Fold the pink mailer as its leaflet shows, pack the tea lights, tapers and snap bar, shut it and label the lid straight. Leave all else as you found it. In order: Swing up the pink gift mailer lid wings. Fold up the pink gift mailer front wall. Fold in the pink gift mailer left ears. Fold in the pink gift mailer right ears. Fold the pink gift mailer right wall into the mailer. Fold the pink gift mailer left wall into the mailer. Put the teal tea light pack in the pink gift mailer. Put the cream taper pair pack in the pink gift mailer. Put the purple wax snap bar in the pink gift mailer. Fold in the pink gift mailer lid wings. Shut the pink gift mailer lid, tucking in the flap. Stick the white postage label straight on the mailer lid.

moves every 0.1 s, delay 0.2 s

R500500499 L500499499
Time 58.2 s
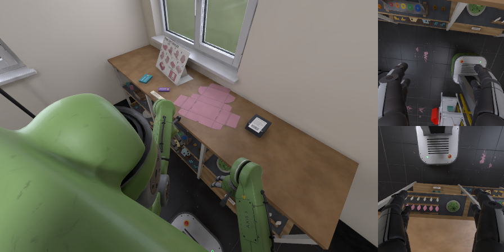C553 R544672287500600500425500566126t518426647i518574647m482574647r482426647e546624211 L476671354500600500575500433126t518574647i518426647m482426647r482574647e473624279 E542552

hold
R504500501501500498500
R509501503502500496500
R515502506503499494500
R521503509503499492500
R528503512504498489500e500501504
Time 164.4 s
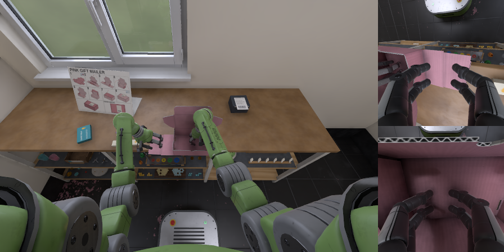C555 R516697359496600503400496500029t518478647i518523646m482523646r482477647e540627284 L452683345537593508407537504042t518529647i518471647m482471647r482529647e447630266 E500554

L486542493500501493500
L505529497
L518511499
Rt499493502 L525498500
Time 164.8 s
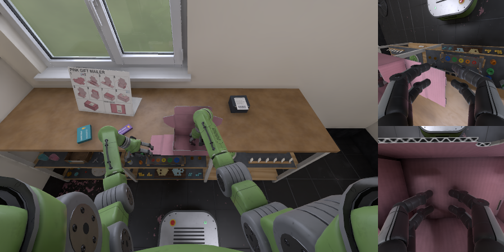C555 R516697359496600503400496500029t518477647i518523646m482523646r482477647e540627283 L440698340550586507413550506042t518529647i518471647m482471647r482529647e441634267 E500554

L524495500501500502500
Rt499494502 L515496500
hold
Rt500493503
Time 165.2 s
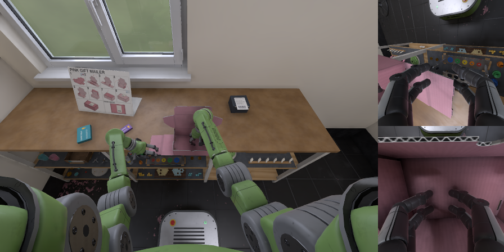C555 R516698359496600503400496500029t518478646i518523646m482523646r482477647e539627283 L448700340549587507413549506042t518529647i518471647m482471647r482529647e444635264 E500554

L501500500
L501498500
L502490500500499503500
L504479501500499506500
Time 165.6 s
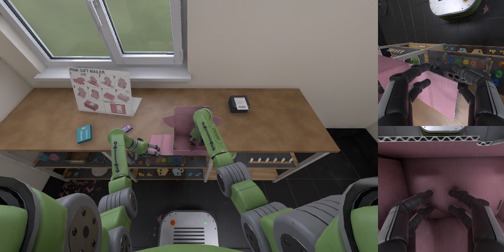C555 R516698359496600504400496500029t519477646i518523646m482523646r482477647e540627283 L449699339549587507413549506042t518529647i518471647m482471647r482529647e445635263 E500554

L511469501500500507500
Rt499494502 L517462501500500506500
L521459502499500505500r500499500
L523458502499500505500
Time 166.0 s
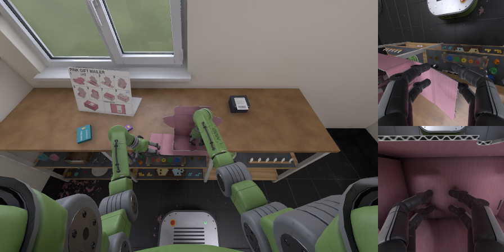C555 R516698359496600504400496500029t519477646i518523646m482523646r482477647e540627283 L451692340543590508410543505042t518529647i518471647m482471647r482530647e447633261 E500554

L528462502500500504500r500497500
Rt499494503 L534468500500500504500e508492500
L541477499499500503500r500497499e508495500
L545484500499500502500r500496499e509497502
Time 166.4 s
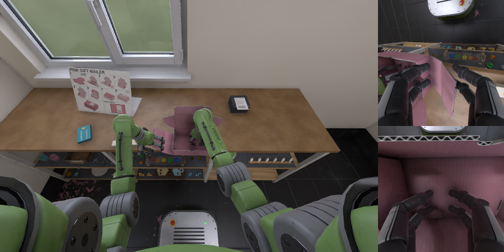C555 R516698359496600503400496500029t519478646i518523646m482523646r482477647e540627283 L460676340536593509407536505042t518529647i518471647m482471647r482531647e450629260 E500554

L546489500500500502500
L545493500500500502500
L545502499500500502500
L544512500500500502500
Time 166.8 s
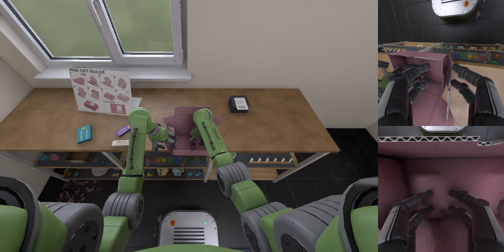C555 R516698359496600504400496500028t518478646i518523646m482523646r482477647e540627284 L477668340531595508405531504042t518529647i518471647m482471647r482529646e453627260 E500554

L538523500500500503500
L528525500500500503500
L501506500
L474482501
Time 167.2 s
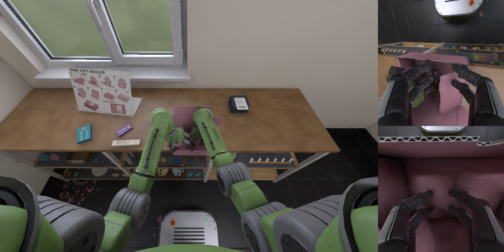C555 R516698359496600504400496500029t518478647i518523646m482523646r482477647e540627284 L494672340527596508404527504042t518529647i518471647m482471647r482530647e458628262 E500554

L458472504500500497500
L453475509500500496500
Rt499492502 L450481515500501495500r500501501
L450486519499501493500
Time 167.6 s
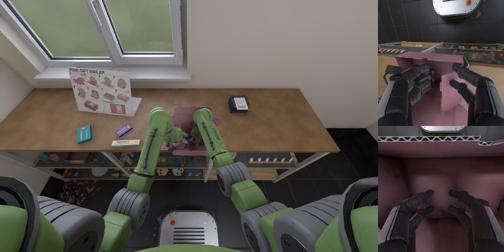C555 R516698359496600504400496500028t518478646i518523646m482523646r482477647e539627284 L487669340527596509404527504042t518529647i518471647m482471647r482527646e456627262 E500554

L450490522499501492500r500502500
L450494523500501492500
L451499524500501492500
L453506524500500493500
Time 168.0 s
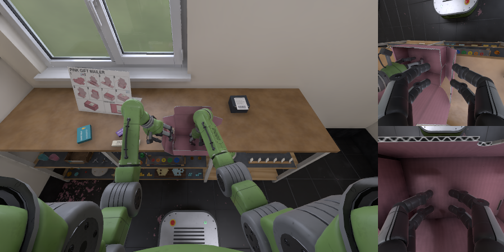C555 R516698359496600504400496500029t518478646i518523646m482523646r482477647e540627283 L468662348536593508407536505042t518529647i518471647m482471647r482528647e450622269 E500554

L460521518500500495500
L469533510
L483526503501500500500
hold
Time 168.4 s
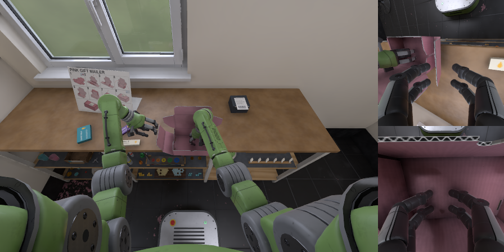C555 R516698359496600504400496500029t518477646i518523646m482523646r482477647e540627283 L449665357547588507412546506042t518529647i518471647m482471647r482529646e441620280 E500554

L502501500501499501500
Rt499494502
hold
hold
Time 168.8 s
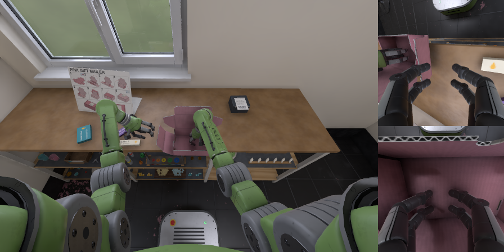C555 R516698359496600504400496500029t518477646i518523646m482523646r482477647e540627283 L444671358547588507412547506042t518529647i518471647m482471647r482529646e440622280 E500554

Rt499494503
hold
hold
L502500500
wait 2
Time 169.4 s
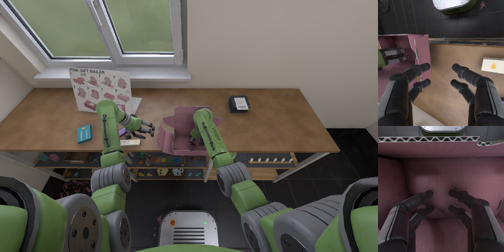C555 R516698359496600504400496500029t518478646i518523646m482523646r482477647e540627283 L444672358547588508412547506042t518529647i518471647m482471647r482529646e440622280 E500554

hold
L513508499t500501500i500499500r500501500
L525514499
L532511499500500499500
L532501500
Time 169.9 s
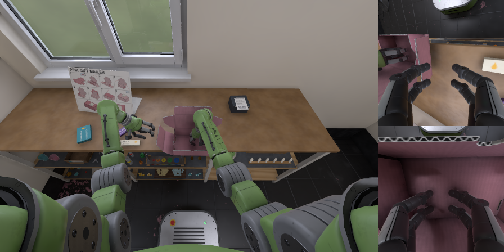C555 R516698359496600503400496500029t518478646i518523646m482523646r482477647e540627283 L446673358547588508412547505042t518529647i518471647m482471647r482529646e440623280 E500554

L533495499500500498500e510504496
L534491500500500497500e509503497
L535493500500500496500e509502498
L535496500500501495500e508501498
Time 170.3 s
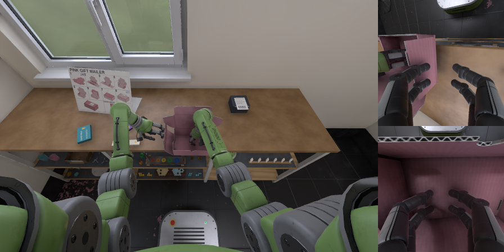C555 R516697359496600503400496500029t518478646i518523646m482523646r482477647e540627283 L459674357548587508412548505044t518530647i518470647m482471647r482530646e445625278 E500554

L535502499500501495500e508503498
Re502504496 L534507500500500496500e508506498
L527513499500500502500i500499500
L519518498500499510500
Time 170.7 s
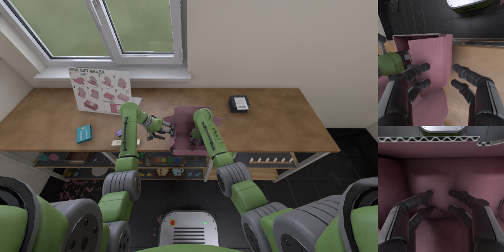C555 R516697359496600503400496500029t518478646i518523646m482523646r482477647e540627283 L473672357553584507415553506043t518530647i518471647m482471647r482530646e449626277 E500554

L513521497500498519500i500499500
L509522497500497526500
L507523493501498528500
L506524488501498527500
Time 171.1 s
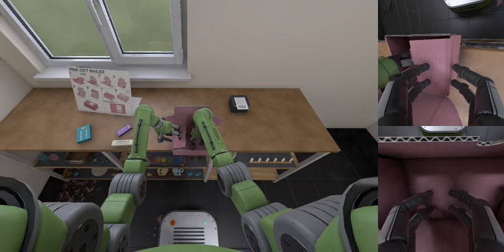C555 R516697359496600503400496500029t518478646i518523646m482523646r482477647e540627283 L482679357542590507409542505045t518530647i518469647m482471647r482530646e453628275 E500554

L505523482501498522500
Rt499493502 L503518481501498516500i500501500
L501512487500499508500i500502500
L500505495500500503500i500503500
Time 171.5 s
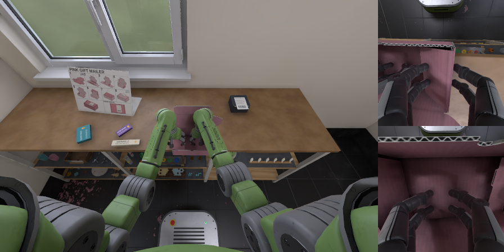C555 R516697359496600503400496500028t518478646i518523646m482523646r482477647e539627283 L483688352508599509400507502046t518530647i518468647m482470647r482530646e459630272 E500554

hold
Li500503500
Lt500499500i500502500
Rt500492502 L499501500t500495500i500501500m500505500r500495500
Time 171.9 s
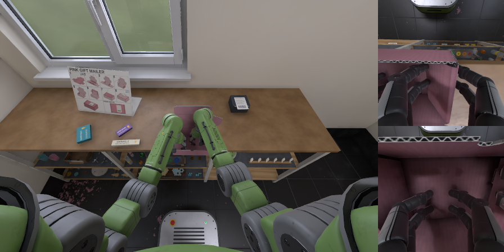C555 R516697359496600504400496500028t518478646i518523646m482523646r482477647e539627283 L483691349500600510400500501045t518530647i518469647m482470647r482530646e460631270 E500554

Rt500492503 L497501500499500500500t500495500i500500499
Rr500500499 L496502500t500499500i500500499m500501500r500495500
L495502500t500495499i500509499m500509498r500493499
L495501500t500494498i500510499m500510497r500493498
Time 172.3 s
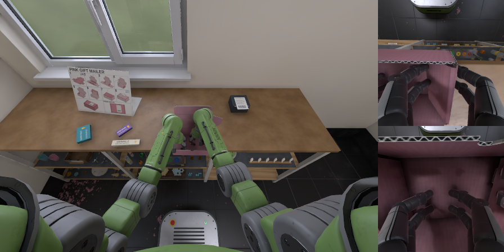C555 R516697359495600504400495500029t519478646i518523646m482523646r482477647e539627283 L483691349500600509400500501042t518527647i518468647m482471647r482527647e460631270 E500554

Rr500499500 L495501500499500500500t500494498i500510498m500511497r500494498
L495501500t500495499i500508499m500509498r500495499
Rt499492503 L494501500r500496499
L495501500t500497500i500505499m500507499r500497500
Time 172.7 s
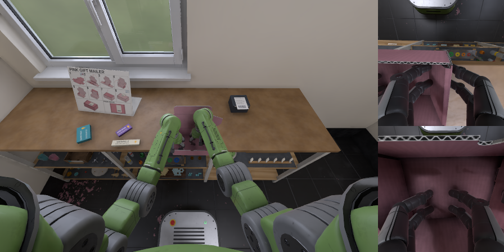C555 R516697359495600504400495500029t519478646i518523646m482523646r482477646e539627283 L481692349501600508400500501030t518521645i518475646m482477645r482520645e460631270 E500554

L497502500t500497499i500507498m500508498r500495499
L498504500t500496500i500509498m500510498r500495499
L498505500t500496499i500510497m500512497r500494498
L498503500t500496499i500511497m500512497r500493498
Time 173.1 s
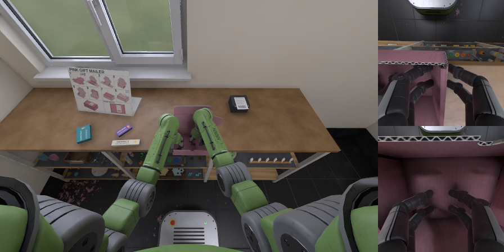C555 R515697359495600504400495500028t519478646i518523646m482523646r482477646e539627283 L480692349501600508400501501023t518517645i518478645m482479645r482516644e459631270 E500554

L498501500t500495498i500511497m500513496r500491497
L498500500t500494498i500512497m500514496r500490497
L498498500t500493498i500513496m500515495r500489496
L498497500t500493497i500515495m500517494r500488495
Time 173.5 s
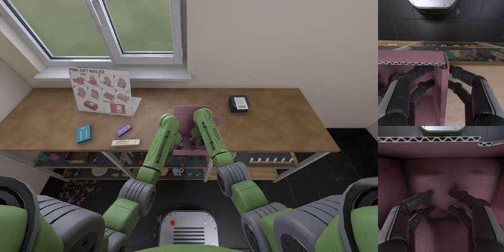C555 R515697359495600504400495500028t518478646i518523646m482523646r482477646e539627284 L480693349501600508400501501020t518515645i518479645m482481645r482515644e459631270 E500554

Lt500492497i500516495m500518494r500487495
L498498500500500501500t500491496i500517494m500519493r500486494
Li500518493m500520492r500485493
Lt500490495i500519492m500521491r500483492
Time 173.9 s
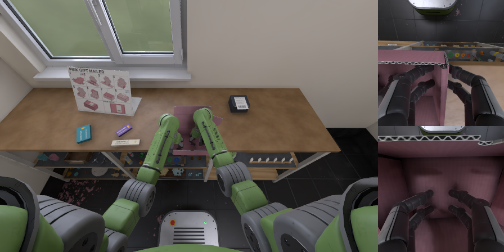C555 R516697359495600503400495500028t519478646i518523646m482523646r482477646e539627283 L480692349501600508400501501019t518515645i518480645m482481645r482515644e459631270 E500554

Lt500489495i500521492m500522491r500482492
Lt500488494i500521491m500523490r500481491
Rt498491502 Lt500488494i500522491m500524490r500480491
L499503501t500488494r500480490
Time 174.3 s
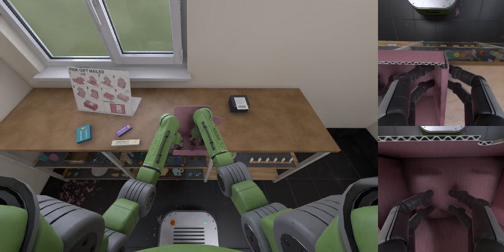C555 R515697359495600503400495500028t519478646i518523646m482523646r482477646e539627283 L479692349501600508400500501017t518514644i518481645m482482645r482514644e459631270 E500554

L501507501t500487494i500516493m500519492r500479489
L501507500t500486494i500516494m500519492r500478489
Lt500485494i500517493m500521491r500477488
Rt500493503 L501503500t500485493i500519491m500522489r500476487
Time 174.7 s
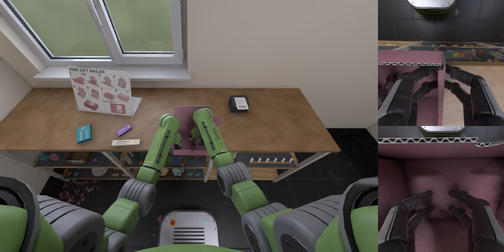C555 R516697359496600504400496500030t518477646i518523646m482523646r482477646e540627283 L479693349500600508400500501004t518510642i518490642m482490643r482510643e460631270 E500554

L501499500t500484493i500520491m500524488r500475487
Rt500494503 L502495500t500483492i500522490m500525487r500474486
L502492500
L502492500t500483490i500523488m500526486r500473484
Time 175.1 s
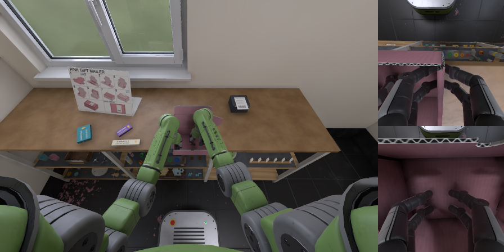C555 R516697359496600504400496500029t518477646i518523646m482523646r482477646e540627283 L479693349500600508400500501003t518509643i518489643m482490643r482509643e460631270 E500554

hold
hold
L501497501
hold
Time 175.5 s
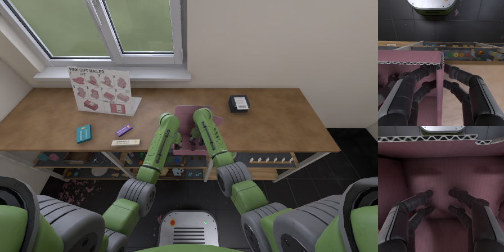C555 R516697359496600503400496500029t518478646i518523646m482523646r482477646e540627283 L479691349500600507400500501003t518509644i518489644m482490644r482509644e460630270 E500554

hold
R501504497 L501499500
R500499500 L500500502
R501498507 L500501507
R501499513t500496501 L500500513
R501500516t500499500 L500500516
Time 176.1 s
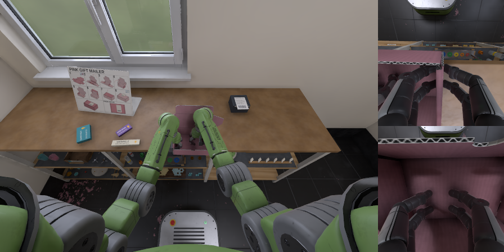C555 R515696359495600503400495500031t518475648i518523646m482523646r482477646e539626283 L479691349500600508400500501003t518509643i518489644m482489644r482509643e460630270 E500554

R500500517t501501500 L500499517
R500500517t501502499 L500499517
R500499517 L500499517500499500500
R500499518t500503499 L500499517
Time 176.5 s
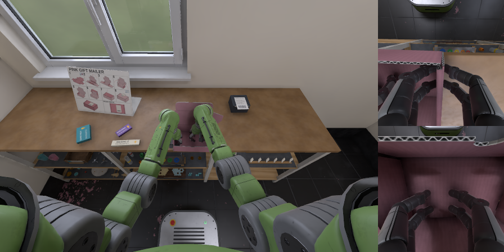C555 R515696365495600504400495500034t518473648i518523646m482523646r482477646e538624288 L479691355500600507400500501003t518509643i518489644m482489644r482508643e460629276 E500554

R500499517501499500500t500503499 L500499516
R500499510 L500499510
hold
hold
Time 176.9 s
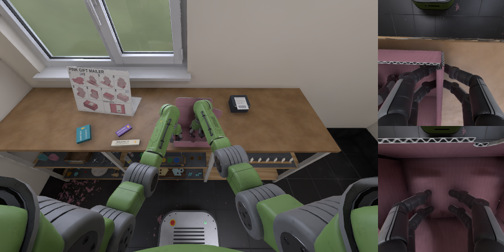C555 R515696372495600503400495500031t519476647i518523646m482523646r482477646e537619296 L479691362500600507400500501003t518509643i518489644m482489644r482509643e462626283 E500554

hold
hold
hold
L499500499
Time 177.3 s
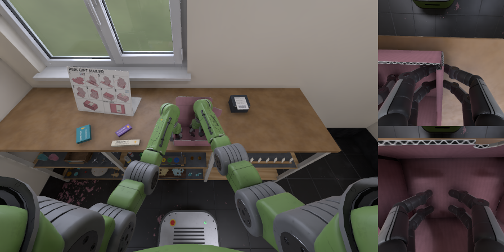C555 R515696373494600504400495499030t519477647i518523646m482523646r482477646e537619297 L479691363500600507400500501003t518509643i518489644m482489644r482509643e462626283 E500554

hold
L500499498
hold
hold
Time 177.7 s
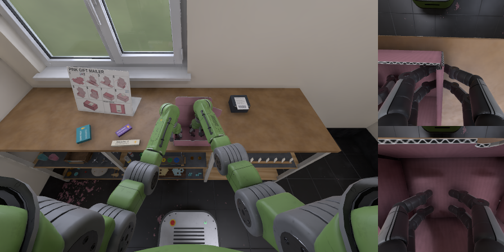C555 R515696373495600504400495499030t519477647i518523646m482523646r482477646e537619297 L479691363500600507400500501003t518509643i518489644m482489644r482509643e462626283 E500554

L500502499500501492500t500486492i500519490m500523487r500477486
L499504500500501485500t500491495i500511495m500516492r500484491
L499505500500502481500t500494497i500506497m500511495r500489494
L499504500500502482500t500497499i500504499m500508497r500492497
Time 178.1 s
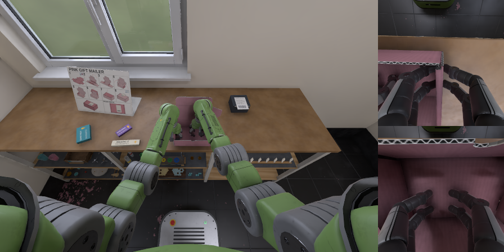C555 R515696373494600504400494499030t519477647i518523646m482523646r482477646e537619297 L479691363504600507400504501003t518509643i518489644m482489644r482509643e461626283 E500554

L500503500500501488500t500499500i500502500m500507498r500495498
L500502499500500495500t500500501i500502499m500506498r500497499
Lt500501501i500501500m500505498r500499500
Lt500502500m500504498r500500501
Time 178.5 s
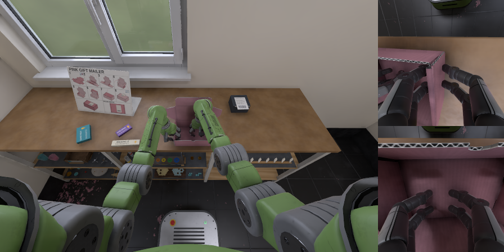C555 R516696373495600504400495499030t519477647i518523646m482523646r482477646e537619297 L480693364526596507404526503006t518508643i518486645m482487645r482508643e456627283 E500554

R501497499t500503500i500498500m500497500r500502500 Lt500502500i500499500m500503499r500501501
R500486498502501498500t500505500i500496500m500495500r500504500 Lm500502499
R499473498504501496500t500505500i500496500 Lt500502501i500501499r500501500
R498466499504501498500t500505500i500496500m500495500r500504500
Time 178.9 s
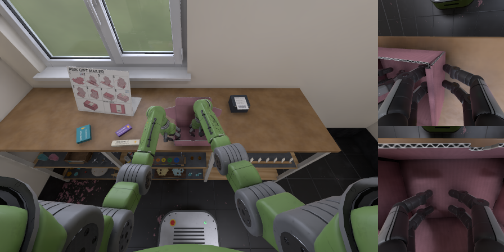C555 R515696373494600504400495499029t519477647i518523646m482522646r482477646e537619297 L479693364528596507404527503009t518511644i518486645m482487645r482510644e455627283 E500554

R498465501502500501500t500505500i500496500m500495500r500504500 Lt500499500i500502499m500504499r500499500
R499466503501500504500t500505500i500496500m500495500 Lt500499500i500502500
R498468504500499506500t500505500i500496500m500495500r500504500
R492478498499499509500t500505500i500496500m500495500r500504500
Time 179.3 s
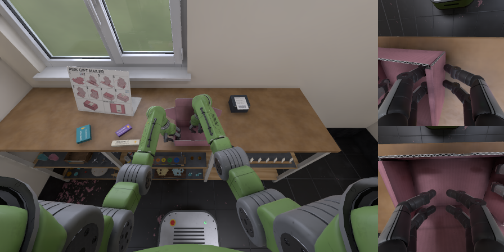C555 R515683374497600509400497500017t519484647i518518646m482516647r482482646e537618293 L479693364527596507404527503010t518512644i518486644m482487645r482511644e456627283 E500554

R484487492500499510500t500505500i500496500m500495500
R480494488500499511500t500505500i500496500m500495500r500504500
R479494488500499510500t500505500i500496500m500495500r500504500
R487496492499499507500i500496500m500495500r500504500
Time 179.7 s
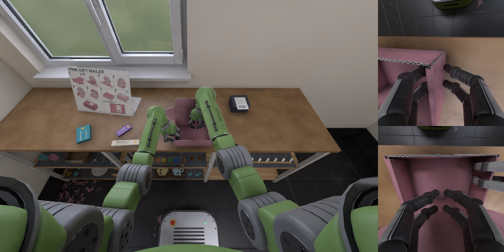C555 R511674373486599509401486499006t519491647i518513646m482510647r482486646e538616292 L479693364527596507404527503009t518512645i518487645m482488645r482511644e456627282 E500554

Ri500496500r500504500
R500499499500500501500i500495500r500504500
Ri500495500r500504501 Lr500499500
Rr500505500
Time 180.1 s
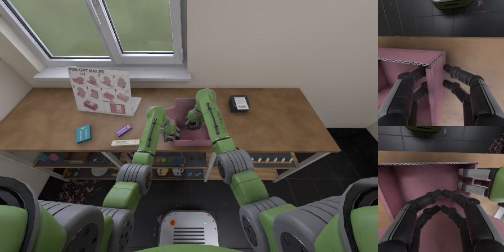C555 R505672370476597509403476498000t519495647i518509647m482505647r482490646e539617290 L479693364527596507404527503009t518512645i518487645m482488645r482511644e456627283 E500554

R498499500500500501500t500505498i500494497m500494497r500505498
R487499504500499509500t500505498i500495497m500494497
R475499509499499517500
R468498511499498521500i500494498m500494498r500505498
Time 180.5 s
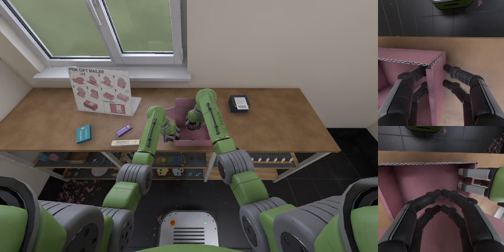C555 R505672370475596509403475498000t519494647i518507647m482506647r482493647e539617290 L479693364527596507404527503009t518512645i518487645m482488645r482511644e456627283 E500554

R467498511500498522500t500505498
R467499510500499522500
R467500509500499520500t500504498i500495498r500504498
R466502506500499514500t500503498m500495498 Lr500498500
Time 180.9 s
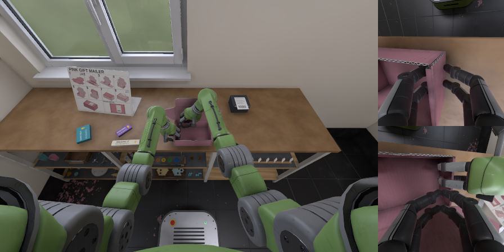C555 R492672375451587507413451496000t519495647i518507647m482505647r482492647e539616295 L479693364527596507404527503009t518512645i518487645m482488645r482511644e456627282 E500554

R467505502
R477504500i500494497m500495497
hold
hold
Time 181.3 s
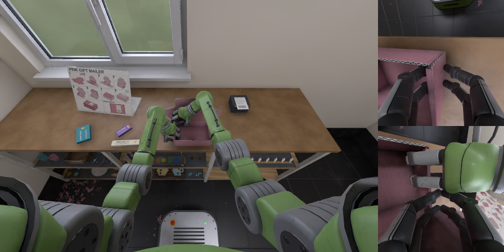C555 R478673377435576505424435496000t519495647i518507647m482504647r482492647e537615299 L479693364527596507404527503009t518512645i518487645m482488645r482511645e455627282 E500554

Ri500495498r500505498
R501499499500500501500
Ri500496498
R501504499t500503498r500504498
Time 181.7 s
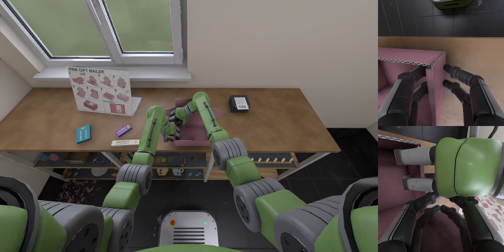C555 R476673378435576506424435496000t519495647i518507647m482504646r482492647e536615300 L479693364527596507404527503009t518512645i518487645m482488645r482511645e456627282 E500554

R501513498m500496498
R502518498
R504515498
R504510500
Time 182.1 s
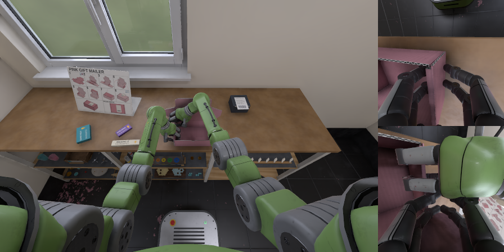C555 R476676378434575505425434496000t519495646i518507647m482504646r482492646e536615300 L479693364527596507404527503009t518512645i518487645m482488645r482511645e456627282 E500554

R504512498
R505514498t500507497i500490495m500487494r500506497
R505516498t500515492i500476487m500473485r500517490
R505519497t500521487i500463476m500461474r500526482
